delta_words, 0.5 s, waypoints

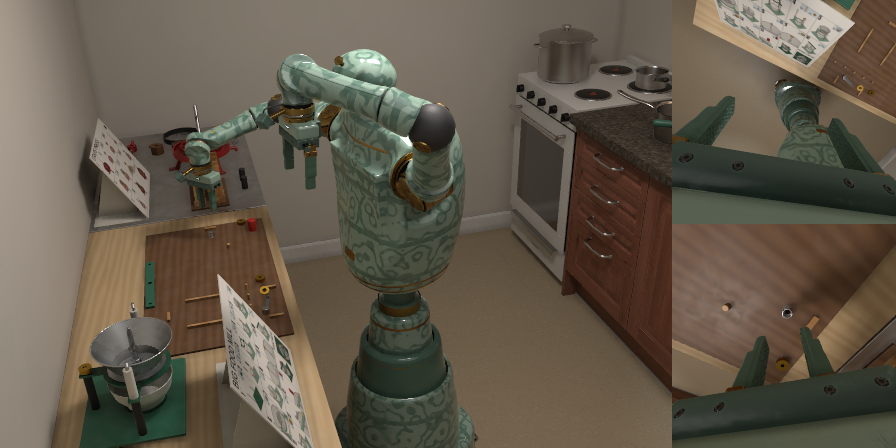R -488 1039 2139, 0 100 0, -84 0 54, 38. L -117 623 1414, -6 100 -3, -42 0 91, 110. Base. Camera 1168, -3 47 88, 100 6 0

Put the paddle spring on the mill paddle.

R left 4 down 97 away 4 L right 0 B500500500
